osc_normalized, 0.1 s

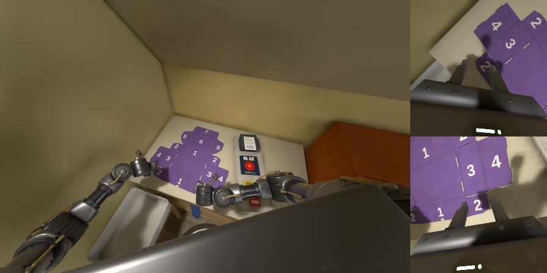R 375 -88 89, 43 -16 -89, -59 -80 -14, 50. L 564 220 100, 44 5 -90, 3 -100 -4, 50. Base. Camera 122 -18 875, 61 -15 -78, -24 -97 0

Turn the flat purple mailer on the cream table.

[0.000, 0.000, 0.000, 0.000, 0.000, 0.000, 0.09, 0.075, -0.038, -0.023, -0.058, 0.064, -0.072, 0.10, 0.000, 0.000, 0.000]
